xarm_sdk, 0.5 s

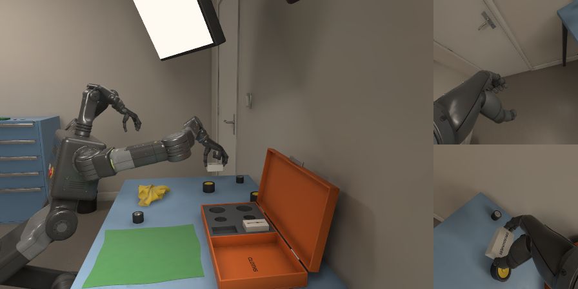R 654 -206 896, 1 0 -100, 92 -40 1, 71, tips 15 3 124, 23 89 125, 6 89 125, -9 41 58, -21 40 52. L 429 374 1015, 0 0 -100, -100 0 0, 57, tips 15 -11 124, 21 -83 126, 4 -83 125, -12 -84 122, -27 -85 109. Base. Camera -111 -1374 1267, 54 82 -19, 83 -55 0
right.set_servo_cartesian([653.8, -205.6, 895.8, 179.7, 0.0, 66.5])
right.set_gripper_position(629)
right.move_thumb(15.0, 3.4, 124.4)
right.move_index(23.5, 89.3, 125.4)
right.move_middle(6.3, 89.5, 125.0)
right.move_ring(-9.4, 40.8, 57.7)
right.move_little(-21.2, 40.4, 52.5)
left.set_servo_cartesian([429.4, 373.8, 1014.6, 179.9, -0.1, -90.0])
left.set_gripper_position(503)
left.move_thumb(15.1, -10.9, 124.3)
left.move_index(21.0, -82.5, 125.6)
left.move_middle(4.1, -82.9, 125.1)
left.move_ring(-12.4, -83.6, 121.6)
left.move_little(-27.0, -85.2, 109.1)
base.move(0.0, 0.0, 0.0)

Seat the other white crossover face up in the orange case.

right.set_servo_cartesian([587.9, -319.2, 896.3, 179.9, 0.2, 66.3])
right.set_gripper_position(499)
right.move_thumb(15.4, 21.0, 124.6)
right.move_index(22.7, 81.3, 125.5)
right.move_middle(5.6, 81.5, 124.3)
right.move_ring(-10.4, 41.7, 56.7)
right.move_little(-21.2, 41.4, 51.5)
left.set_servo_cartesian([429.4, 374.1, 1014.2, 179.9, -0.1, -90.0])
left.set_gripper_position(506)
left.move_thumb(15.4, -11.1, 124.3)
left.move_index(21.0, -82.7, 125.6)
left.move_middle(4.1, -83.6, 125.3)
left.move_ring(-12.4, -83.1, 121.6)
